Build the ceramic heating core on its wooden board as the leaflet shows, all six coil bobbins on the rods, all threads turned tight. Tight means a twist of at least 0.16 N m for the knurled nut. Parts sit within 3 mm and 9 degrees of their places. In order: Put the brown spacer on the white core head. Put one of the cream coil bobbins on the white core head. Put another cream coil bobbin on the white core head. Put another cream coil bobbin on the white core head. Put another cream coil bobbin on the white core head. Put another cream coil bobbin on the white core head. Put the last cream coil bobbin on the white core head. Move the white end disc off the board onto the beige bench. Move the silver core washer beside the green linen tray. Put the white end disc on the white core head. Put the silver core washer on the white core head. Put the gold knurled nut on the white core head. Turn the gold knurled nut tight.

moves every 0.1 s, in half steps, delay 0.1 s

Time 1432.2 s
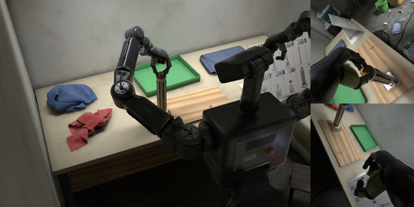C538 R617712592500600500417500556019t517523607i517570608m507543574r490540566l478539559e688713557 L495729598500600501402500482019t516470624i524436625m506437625r490457556l478458551e460707529

L501502496498500499500l500501501
Lt500490498i500503500
Lt500491498
Lt500497500i500501500m500501500l500499500
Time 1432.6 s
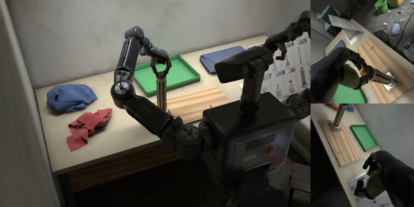C538 R617712592500600500417500556019t517523607i517570608m507543574r490540566l478539559e688713557 L495730598500600501402500482019t516470624i524436626m506437625r490458557l478459552e460707529

Lt500502500i500499500m500499500
Lt500504500i500496500m500497500
Lt500505500i500494500m500494500
Lt499505500i500494500m500494501r500500502l501502502
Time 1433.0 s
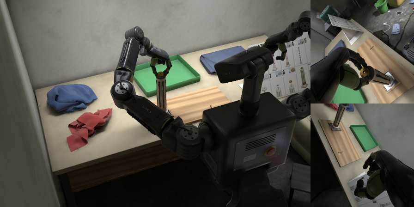C538 R617712592500600500417500556019t517523607i517570608m507543574r490540566l478539559e688713557 L495730598500600500402500482025t516474624i524434626m506435625r490458557l478458552e460707529

Lr500503504l500501503
Lt499502500r500502506l501502505
Lt499500500m500499500r500500504
Lr500500504l500500503
